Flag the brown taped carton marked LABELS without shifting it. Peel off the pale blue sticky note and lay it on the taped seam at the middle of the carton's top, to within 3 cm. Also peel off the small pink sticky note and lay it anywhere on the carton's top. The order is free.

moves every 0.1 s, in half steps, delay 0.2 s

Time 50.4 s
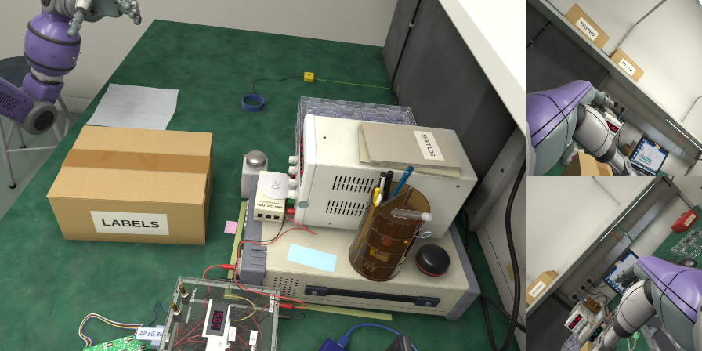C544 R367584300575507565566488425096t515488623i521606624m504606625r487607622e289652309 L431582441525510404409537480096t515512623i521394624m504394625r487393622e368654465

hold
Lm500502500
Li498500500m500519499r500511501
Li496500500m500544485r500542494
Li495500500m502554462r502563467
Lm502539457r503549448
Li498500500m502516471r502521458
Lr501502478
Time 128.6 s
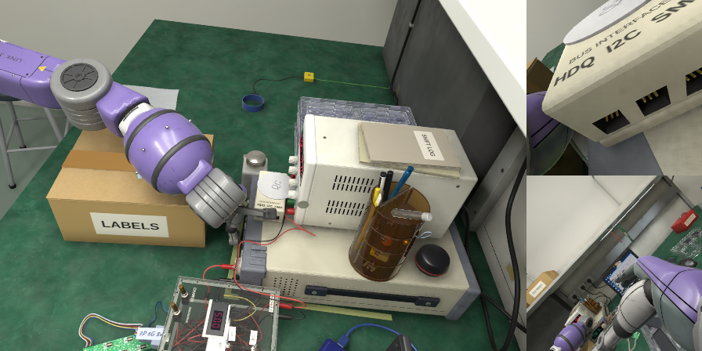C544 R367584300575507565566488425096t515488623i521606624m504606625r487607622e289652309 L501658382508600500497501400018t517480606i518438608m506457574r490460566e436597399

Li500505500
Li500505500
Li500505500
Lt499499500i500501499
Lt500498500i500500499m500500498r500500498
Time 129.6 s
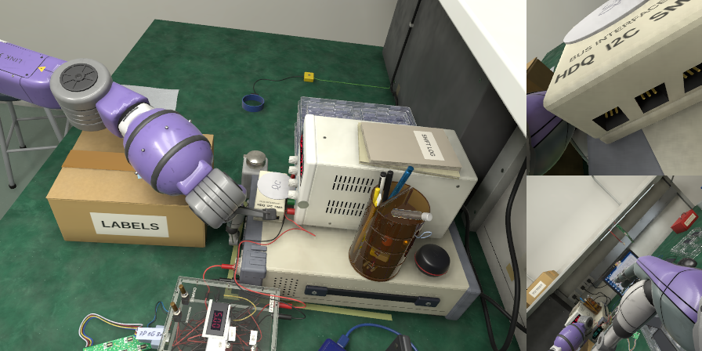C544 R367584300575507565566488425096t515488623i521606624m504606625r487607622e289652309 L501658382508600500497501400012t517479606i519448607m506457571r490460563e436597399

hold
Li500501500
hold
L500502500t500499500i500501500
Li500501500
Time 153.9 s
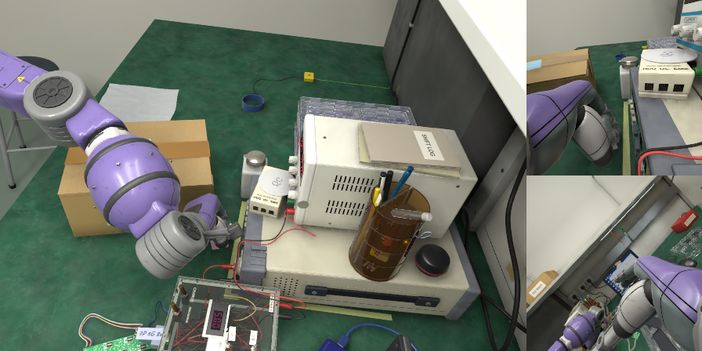C544 R367584300575507565566488425096t515488623i521606624m504606625r487607622e288651309 L497648371544587522524512404000t521456580i517452624m506456574r490460566e431596386

L500530500
L500522500
L500512500
L500508500
L496504497498500502500
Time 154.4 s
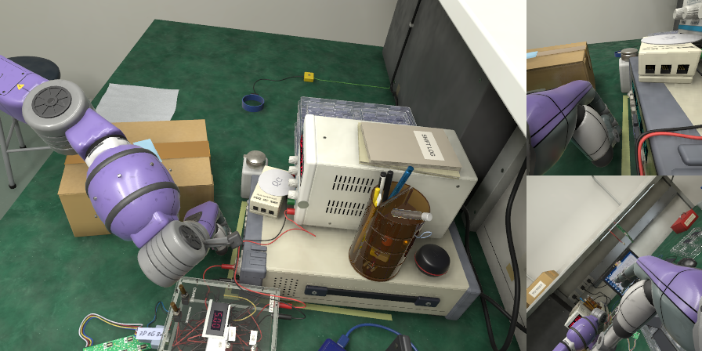C544 R367584300575507565566488425096t515488623i521606624m504606625r487607622e288651309 L497653371543587522524512404000t521456580i517452624m506456574r490460566e430599385

L492504497497500504500i499497501
L491504496497498506500
L487502494499498508500
L485504493499500508500
L481504491499502506500i500498501
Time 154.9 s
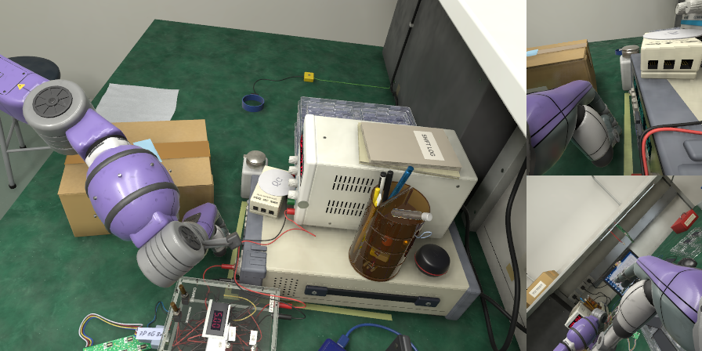C544 R367584300575507565566488425096t515488623i521606624m504606625r487607622e288651309 L496654370542588521525511404000t521456580i517452624m506456574r490460566e430599385

L485504493499500506500
L485504493501500506500i500501500
L485504493501500506500i500503499
L485504491501500506500
L485504491501498506500
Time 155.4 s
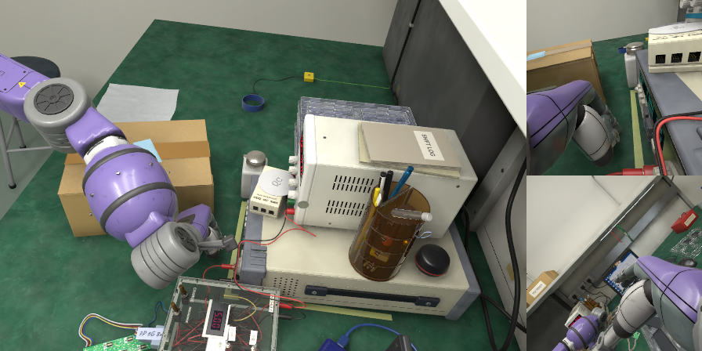C544 R367584300575507565566488425096t515488623i521606624m504606625r487607622e288651309 L493654369537590521524513404000t521456580i517451625m506456574r490460566e431599386

L485504491501498506500
L485504493
L487502494501500504500
L492500497i500499500
L498496500
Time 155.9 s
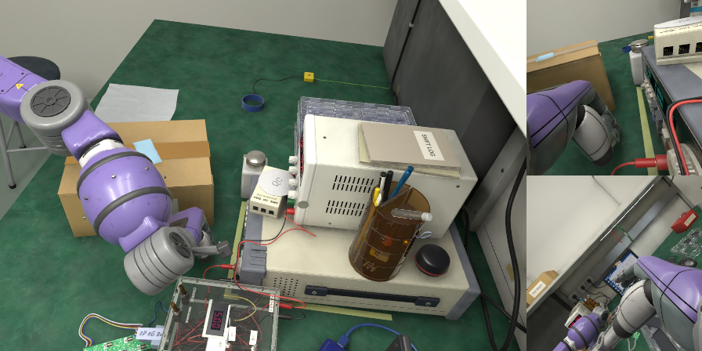C544 R367584300575507565566488425096t515488623i521606624m504606625r487607622e288651309 L489654367533592522524514404000t521456580i517454624m506456574r490460566e430599384

L500486500e504484503
L500474500
L494462497i500501500
L489456492e503464505
L484456489i500499500e502458498
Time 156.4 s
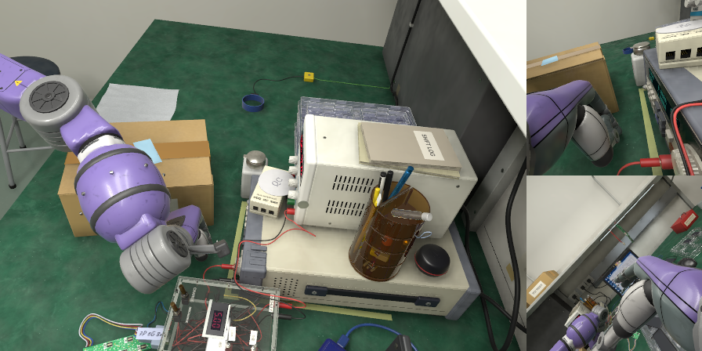C544 R367584300575507565566488425096t515488623i521606624m504606625r487607622e289652309 L488651366532592523524515404000t521456580i518453624m506456574r490460566e430596385

L482462487e498458498
L489480494e500478498
L496492497i500501500e498488498
L500500500e500502498
Le500504498
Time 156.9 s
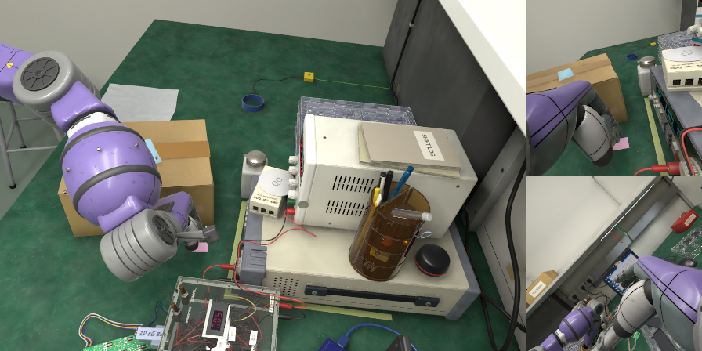C544 R367584300575507565566488426096t515488623i521606624m504606625r487607622e288651309 L484642364532592523524515404000t521456580i517452624m506456574r490460566e431587385

Li500499500
L500498500500500502500
L496492499501506504500
L494482499503514509500e504476511
L492470501506522513500e504462513
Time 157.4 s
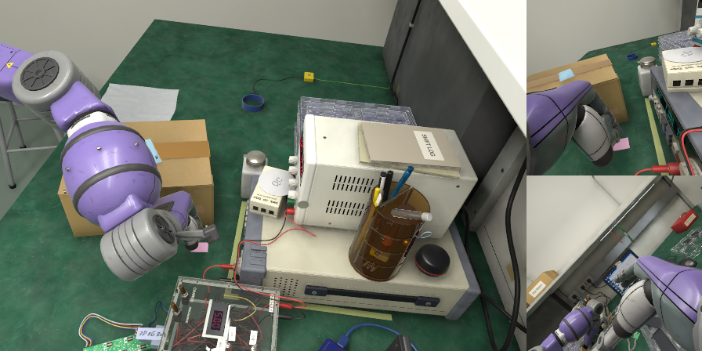C544 R367584300575507565566488425096t515488623i521606624m504606625r487607622e288651309 L484641364532592523524515404000t521456580i518453624m506456574r490460566e431587385

L490462500507528516500e503454517
L488458500509530518500e501454518
L488458500509530520500e498458520
L488458498509530518500e499464516
L490458498507530517500e499464518
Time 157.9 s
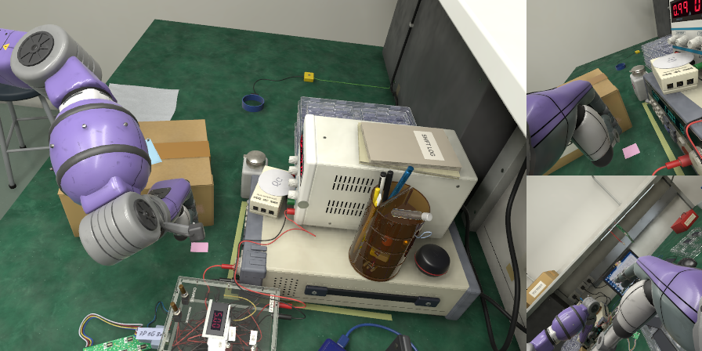C544 R367584300575507565566488426096t515488623i521606624m504606625r487607622e289652309 L482634364525594522501522402000t521456580i517452624m506456574r490460566e432578389

L490460498507532519500e499464518
L490462498509530518500
L488468498509530518500
L490472498509532518500
L492478499507532517500
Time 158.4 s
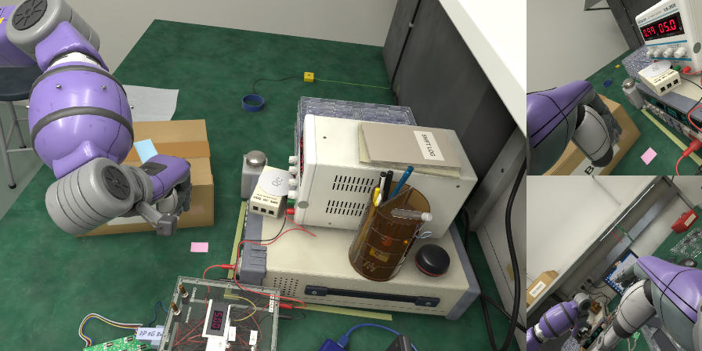C544 R367584300575507565566488426096t515488623i521606624m504606625r487607622e288651309 L478623364515596523470527408000t521456580i517452624m506456574r490460566e431568394

L492484499507530519500
L492488497509530520500
L494490497509530518500
L494492499507530517500e498484512
L494494499507532517500
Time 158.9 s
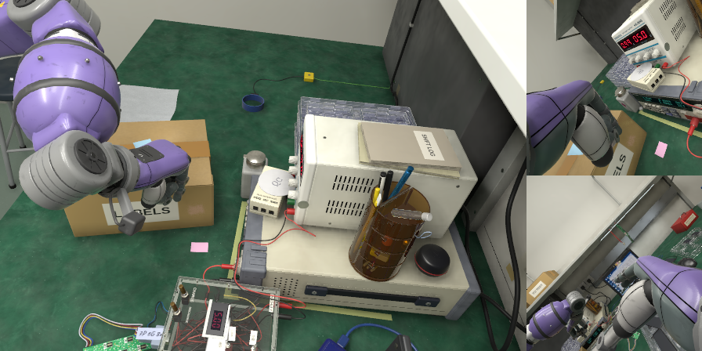C544 R367584300575507565566488425096t515488623i521606624m504606625r487607622e288651309 L476617363506596528440525424000t521456580i517452624m506456574r490460566e431564399

L494494497509532518500
L494492497509532518500
L494492499509530520500e508508524
L492494499507530519500e508508522
L494496499507530517500
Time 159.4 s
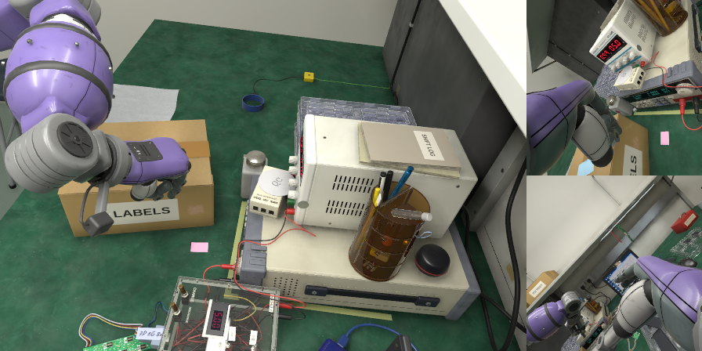C544 R367584300575507565566488426096t515488623i521606624m504606625r487607622e289652309 L474615363499594535418519446000t521456580i517452624m506456574r490460566e431561403

L494492497507532517500
L492492497509530518500
L494494497507528516500e506510513
L494496497506522513500
L496498499504516511500
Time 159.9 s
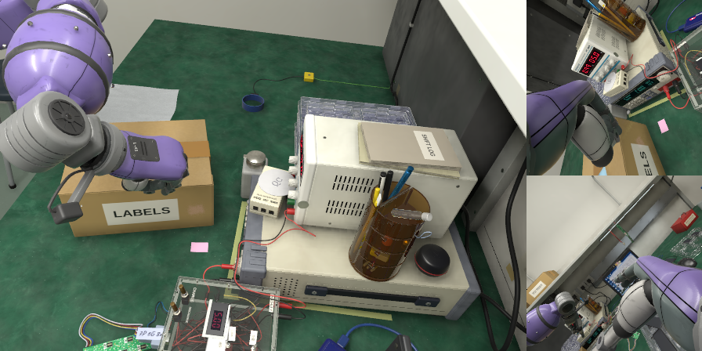C544 R367584300575507565566488425096t515488623i521606624m504606625r487607622e288651309 L472613363494590542404506473000t521456580i517452624m506456574r490460566e432561408

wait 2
L500500500500500500500
hold
Li500502500
Lt500499507i499493502
Lt498507528i498476505
Lt496531542i498456503
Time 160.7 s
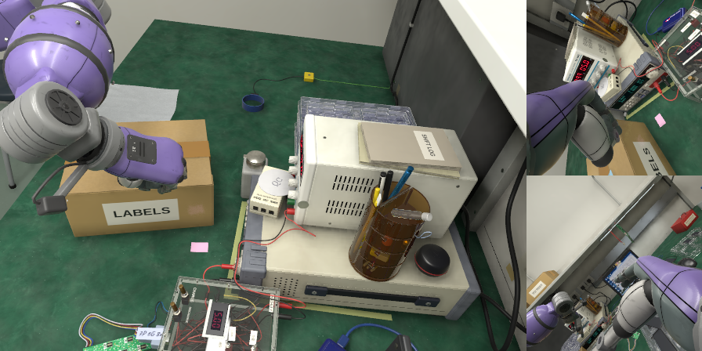C544 R367584300575507565566488425096t515488623i521606624m504606625r487607622e289652309 L471612362493588546401499486000t521456580i517452624m506456574r490460566e433562410

Lt495549533i499458499
Lt496546513i500468495
Lt498525501
Lt499510498
Lt500505499
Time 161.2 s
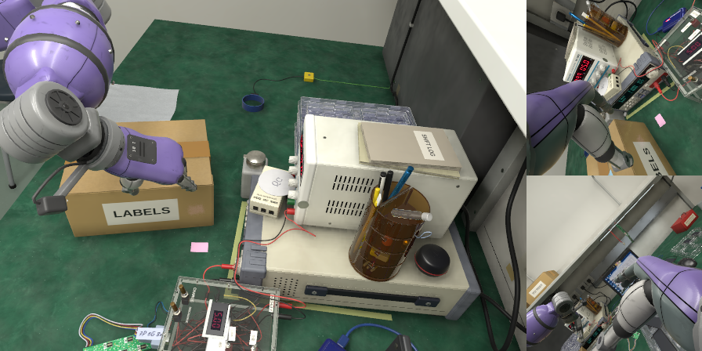C544 R367584300575507565566488425096t515488623i521606624m504606625r487607622e288652309 L471612362493588546401499486057t516501625i515402626m506456574r490460566e433562410

hold
Li500499500
hold
L502504500t500492501i500503501
L506520503502502500500t500488502i500509502
L511536506t500487501i500514501
L515546507504504501500t500489497i500513497
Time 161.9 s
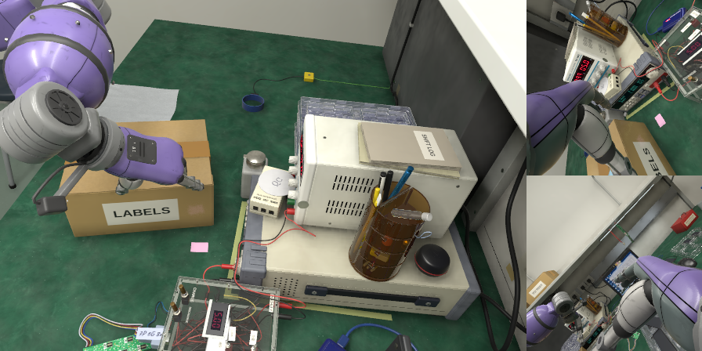C544 R367584300575507565566488425096t515488623i521606624m504606625r487607622e289652309 L471613362493588546401500486070t515510624i515395624m506456574r490460566e433562410

L515550507504504501500t500490490i500510491
L515552509504504499500t500488484i500511484
L517552507504504499500t501491486i501511486
L517552507504504501500t500495492i500503493
L515552507504504501500t500496496i500500499
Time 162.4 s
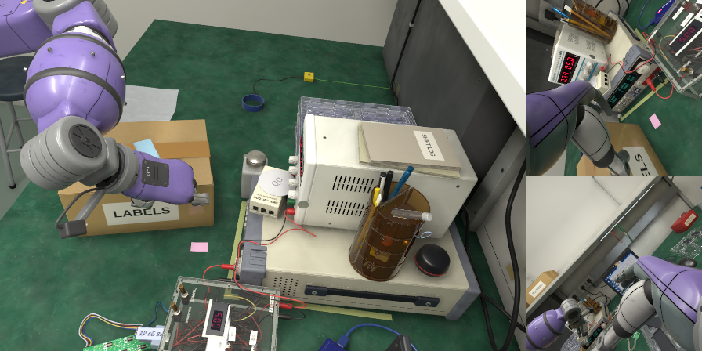C544 R367584300575507565566488425096t515488623i521606624m504606625r487607622e289652309 L475624364494587549401500489037t516489615i515418616m506456574r490460566e435568410

L515550507504504499500t500492498i500502501m500500499r500500499
L515550507504504499500t500499500i500502499m500501500r501500500
L517550507504504501500t500497500i500503499r500500499
L515550507504504501500t501492498i502510496m500500497r500500497
L513544506504504501500t500502500i500500499m500499500r500500501
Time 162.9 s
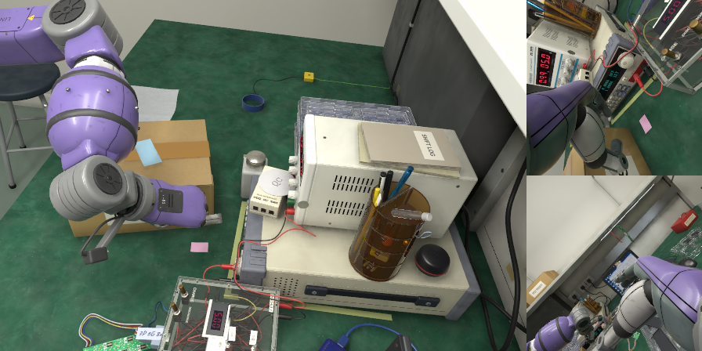C544 R367584300575507565566488425096t515488623i521606624m504606625r487607622e288652309 L479638366496585553400500492024t516479606i516424609m506456574r490460566e436575408

L511536506
L508522503m500500502r500500502
hold
hold
L500502500
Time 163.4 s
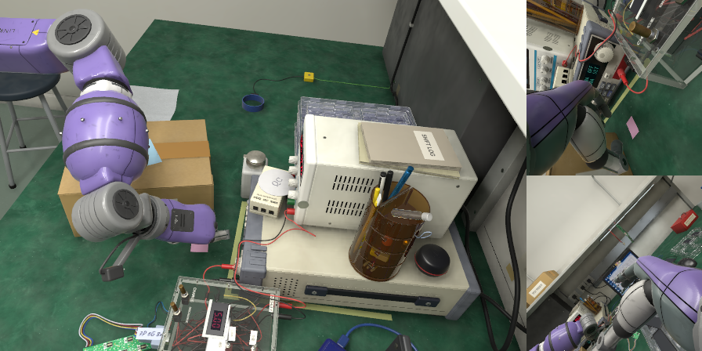C544 R367584300575507565566488425096t515488623i521606624m504606625r487607622e288652309 L482648368497583556400500494026t516481606i516425607m506456574r490460566e437580407

L507518505
L512534512
L512538514e504524503
L506534509e503528505
L503526505e503528505
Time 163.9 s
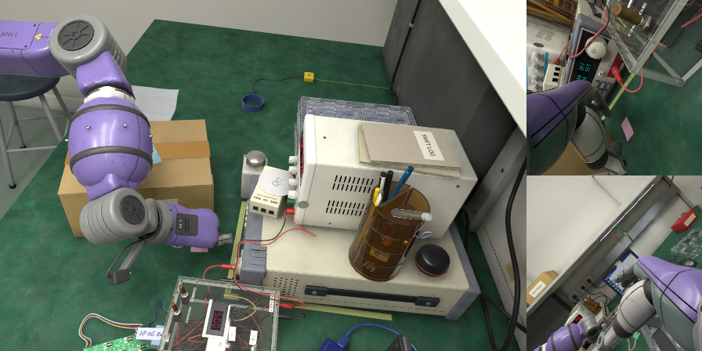C544 R367584300575507565566488425096t515488623i521606624m504606625r487607622e288652309 L484653369497583556400500495026t516482607i516425607m506456574r490460566e437582407

L501520504e501514504
L502510502e500504500
Li500500501
L500506500t501500500
hold
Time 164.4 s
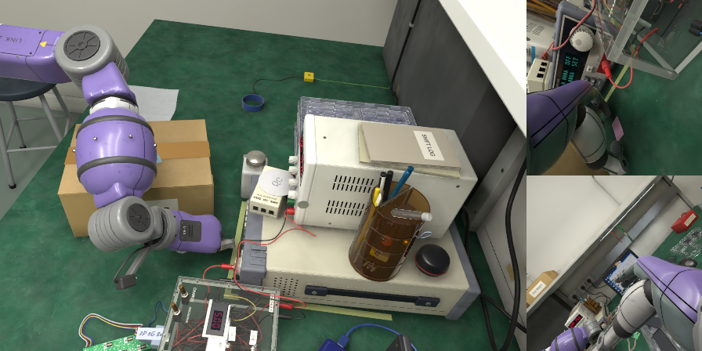C544 R367584300575507565566488425096t515488623i521606624m504606625r487607622e288651309 L485657370497583555400500495026t516482606i516425607m506456574r490460566e438586408

hold
Li500499501
L500504500t501497500i500502501
L500504500502500500500t501495500i500504501
Li500505500
L498504502i501505500
Li501505500
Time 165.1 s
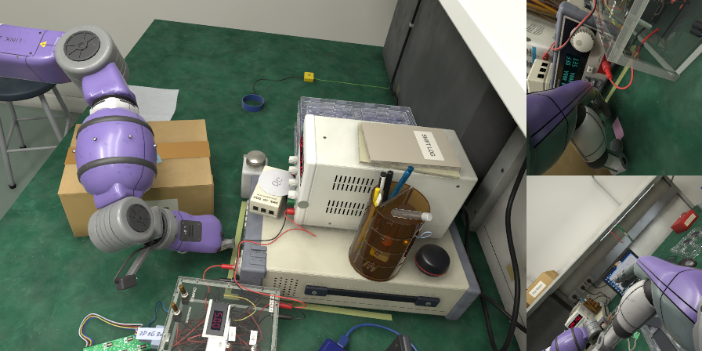C544 R367584300575507565566488425096t515488623i521606624m504606625r487607622e288651309 L485657370497583556400501494022t516478606i516427608m506456574r490460566e438587408

Li501505500
Lt501497500i501505500
hold
Lt501496500i500504501
L498504500t501500500i500500501
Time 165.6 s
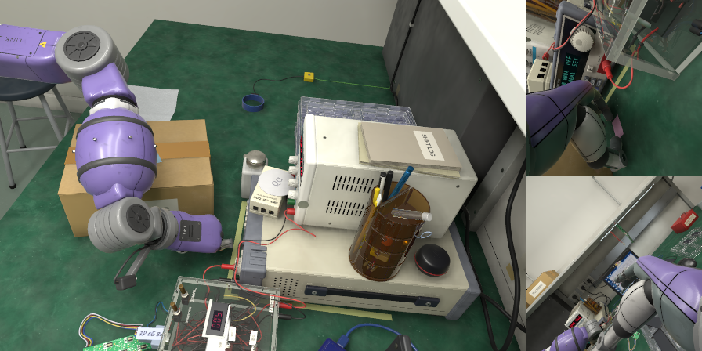C544 R367584300575507565566488425096t515488623i521606624m504606625r487607622e288651309 L485657371497583556400501494016t516475606i518433607m506456574r490460566e438587408

Lt500499499i500502499m500500499r500500499
Lt501498499i501503499m500500497r500500497
hold
Lt501497499i501504499m500500497r500500497
Lt500497499m500500497r500500497
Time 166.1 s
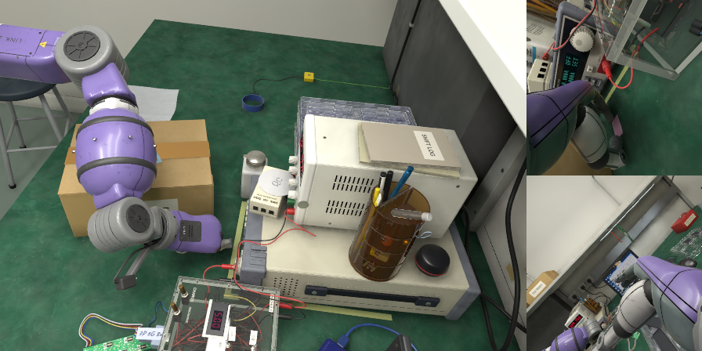C544 R367584300575507565566488425096t515488623i521606624m504606625r487607622e288651309 L485657370497583556400501494015t517474606i517433607m506456572r490460564e438587408

L498500500m500500497r500500497
L500494500
L500486500i500505499m500500497r500499497
L500480500t500499499i500504499m500500497r500499498
L498472500m500500499
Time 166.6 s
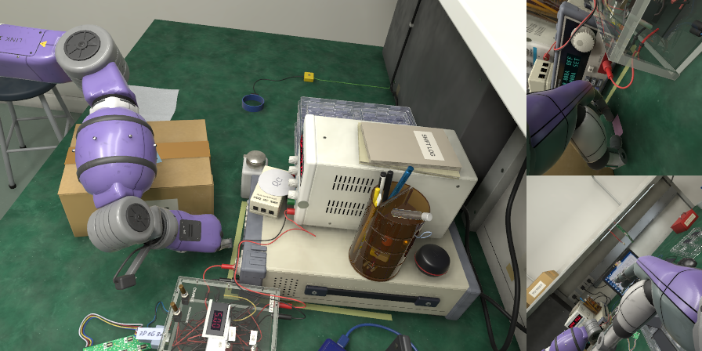C544 R367584300575507565566488425096t515488623i521606624m504606625r487607622e288651309 L485656370497583556400500495015t517474607i518433608m506456568r490460560e438586408

L500468500r500499501
L500478500m500500501
Lm500500501
hold
hold
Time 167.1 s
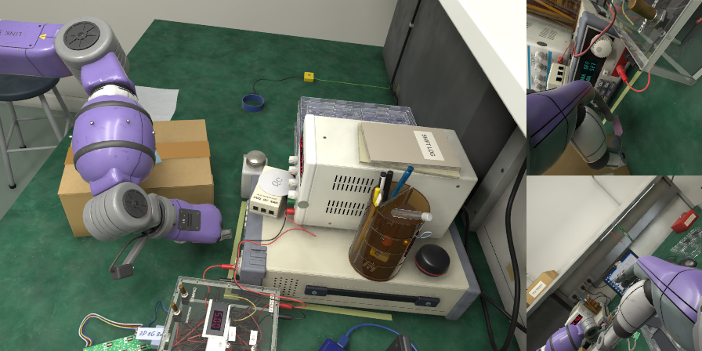C544 R367584300575507565566488425096t515488623i521606624m504606625r487607622e288651309 L485650370497583556400500495015t517474606i517433608m506456567r490458559e438584409

L500480502
L500456502
L500440502
Re500500498 L497436504e498468514
L499432504
L499430504500500500500
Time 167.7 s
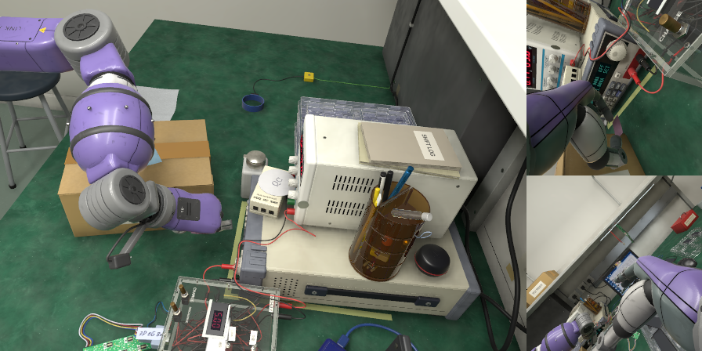C544 R367584300575507565566488425096t515488623i521606624m504606625r487607622e288651309 L484643371497583556400500495015t517474606i517433608m506456567r490458559e437581411

L497432508
L494436513
L489448530500498500500
L484464546502496500500e496484546
L482482558502494500500e496494556
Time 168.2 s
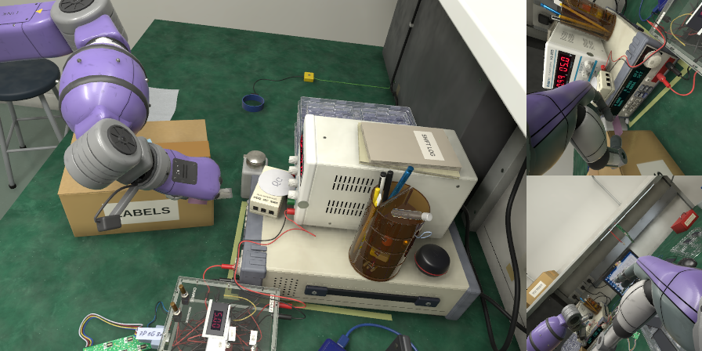C544 R367584300575507565566488426096t515488623i521606624m504606625r487607622e288651309 L484625373497583556400500495015t517474606i517433608m506456567r490458559e437573416

L479498561e497506560
L479506559500496500500e495510562
L480512555500494500500e496524556
L487522536e500530535
L495530515
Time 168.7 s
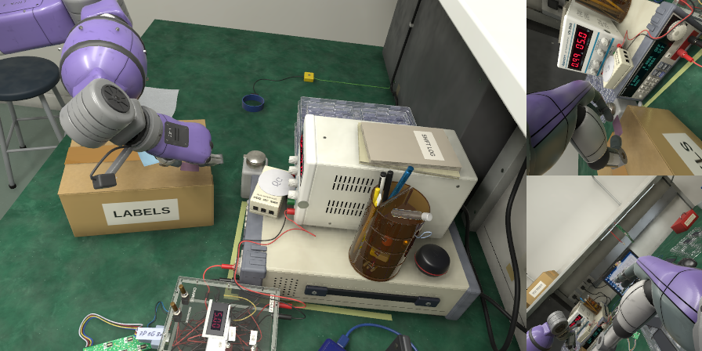C544 R367584300575507565566488426096t515488623i521606624m504606625r487607622e288651309 L478620387496583556400501492015t517474606i517433608m506456567r490458559e436573431

L500528502
L500520500
L500510500
L500504500
hold
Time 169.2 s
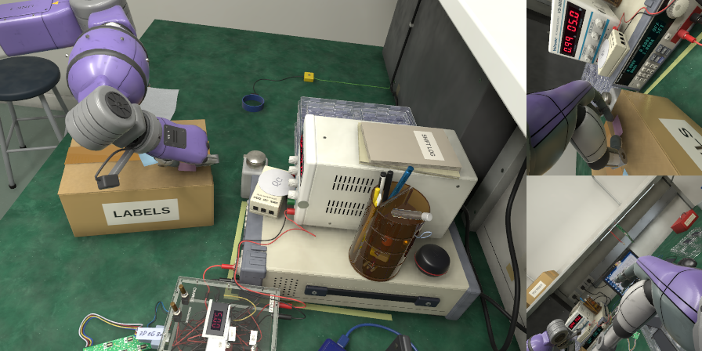C544 R367584300575507565566488425096t515488623i521606624m504606625r487607622e288651309 L477626392495583556401500490015t517474606i517433608m506456567r490458559e436578435

hold
Li501503499r500500501
Lt500499500i500501500r500500501
Lt500501500i500499500r500500499
Lt500502500r500500499
Lt500503500i500497500
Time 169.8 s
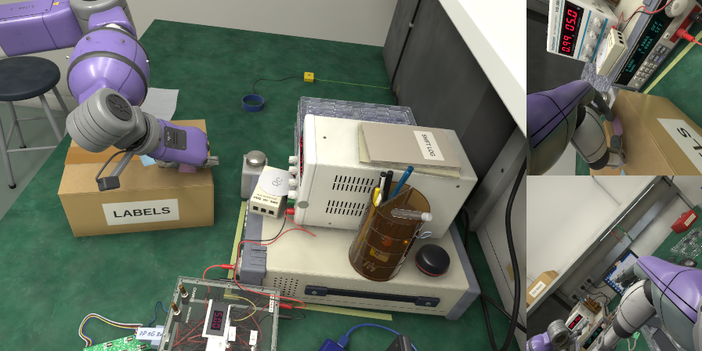C544 R367584300575507565566488425096t515488623i521606624m504606625r487607622e288651309 L477627392494583556401500490015t517474607i517433608m506456567r490458560e436578435

Lt499507501i499492500m500500503r500501503
Lt499507500i499492499m500500505r500501505
Lm500500505r500501505
hold
Lm500500502r500500502
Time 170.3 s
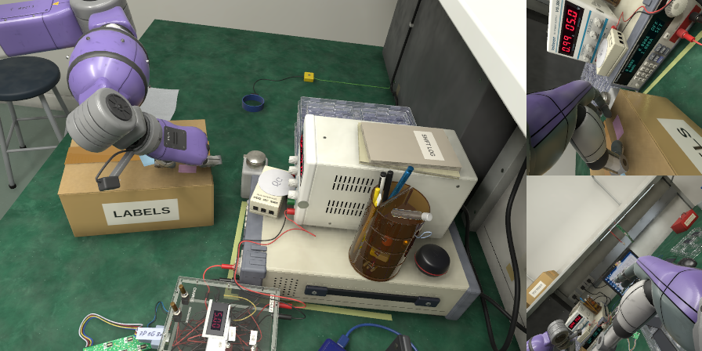C544 R367584300575507565566488425096t515488623i521606624m504606625r487607622e288651309 L477627392494583556401500490027t516482607i516425608m506456571r490459563e436578435

Lr500500501
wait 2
L500476500498500502500
L499454504494502501500
L493448519484504501500
L487460536475506502500
L485478550467508502500
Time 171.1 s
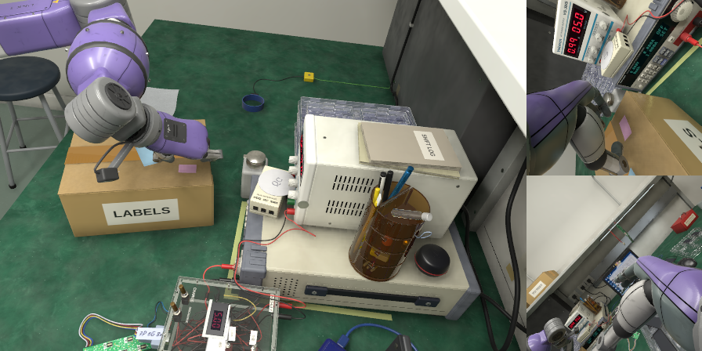C544 R367584300575507565566488425096t515488623i521606624m504606625r487607622e288651309 L477622392494584554400500490028t516483607i516424607m506456574r490459566e435577437

L484494558465510502500
L483504562463510502500
Re502500500 L483506562463508502500e443558593
L483504562465508504500e436548588
L485504564465508504500e426536584
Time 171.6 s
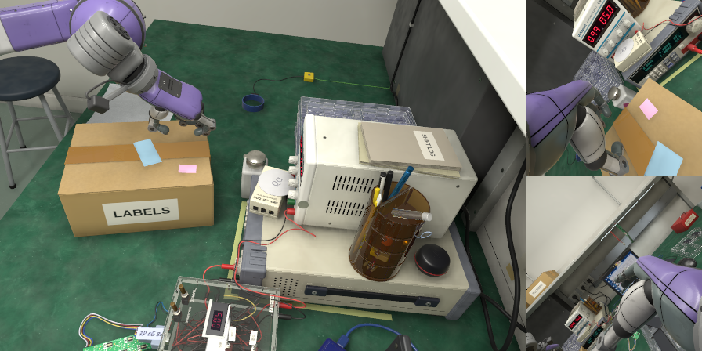C544 R367584300575507565566488426096t515488623i521606624m504606625r487607622e288651309 L473617404497596528400497499028t516483607i516424607m506456574r490459566e426587460

L483504562463508502500e420538575
L483506562463508502500e415542566
L483506560463510504500e412532560
L485506562463510504500
L485506562463508502500
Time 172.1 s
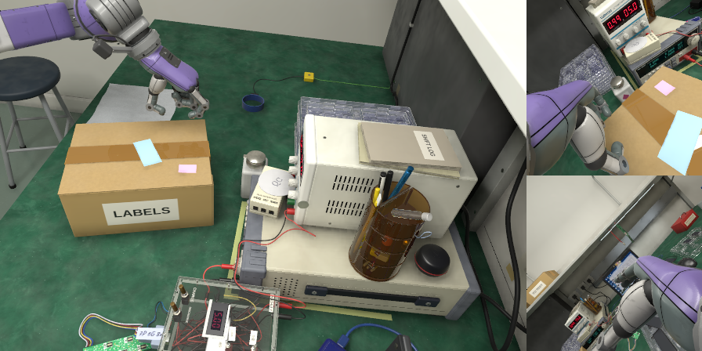C544 R367584300575507565566488426096t515488623i521606624m504606625r487607622e289651309 L468619419496600495400496508028t516483607i516424607m506456574r490459566e406599482

L483510560463508502500e420540528
L487530552467508502500e427532522
L491550539471508503500e441526514
L497568520477506502500e454516510
L502572502486504501500e473508505
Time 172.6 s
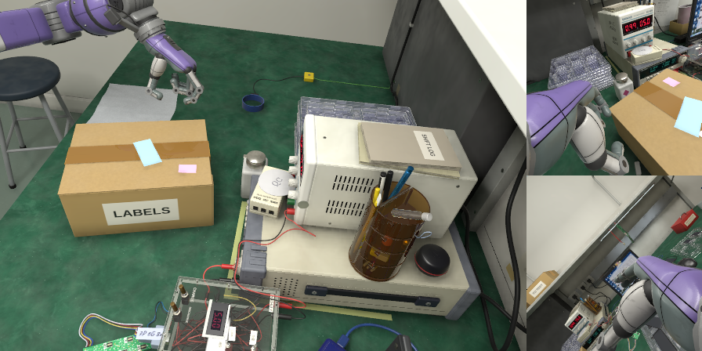C544 R367584300575507565566488426096t515488623i521606624m504606625r487607622e288651309 L464622434492593463402499517028t516483607i516424607m506456574r490459566e385608491

L503566496492502501500e485500503
L503552496494500501500e489494504
L502530498e495492503
hold
L500502500
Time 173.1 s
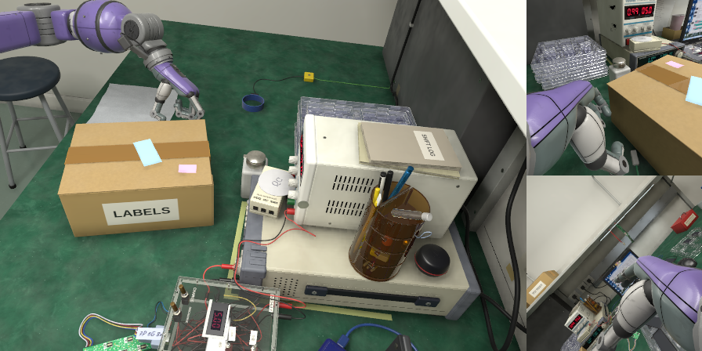C544 R367584300575507565566488425096t515488623i521606624m504606625r487607622e289651309 L464639435489587451402500521028t516483607i516424607m506456574r490459566e377610493

hold
L500500498
L506498491
L511500482
L512500478
L510500477
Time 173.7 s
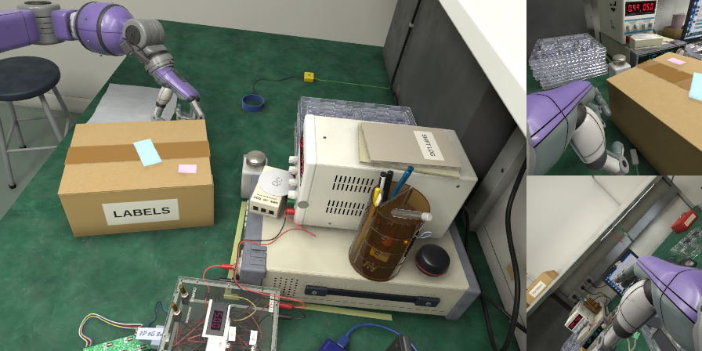C544 R367584300575507565566488425096t515488623i521606624m504606625r487607622e289652309 L464640435489586451402500521028t516483607i516424607m506456574r490459566e377609493

L510500479
L510500477
L508500477
L508500475i500499501
L508500477
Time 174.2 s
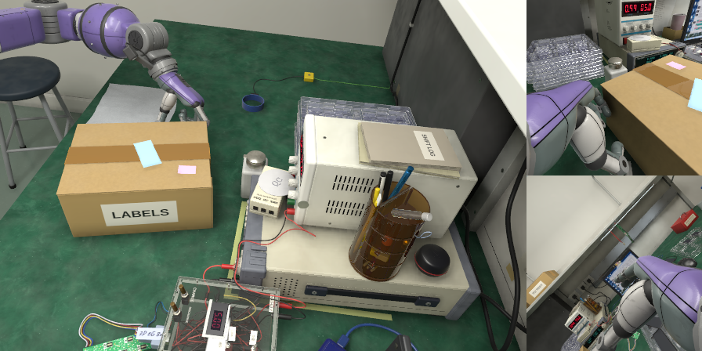C544 R367584300575507565566488425096t515488623i521606624m504606625r487607622e289652309 L467640429489586451402500520028t516483607i516424607m506456574r490459566e382607492

L508500475e517504493
L508500475
L508500479
L504500487i500501500
hold
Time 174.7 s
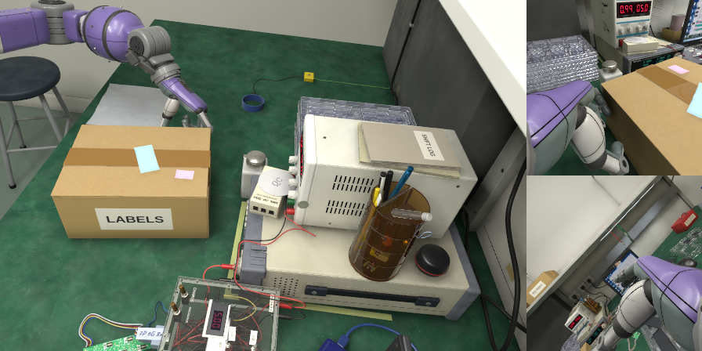C544 R367584300575507565566488425096t515488623i521606624m504606625r487607622e289651309 L470640424490586451402500520028t516483607i516423608m506456574r490459566e387607491

hold
hold
hold
hold
L500500500
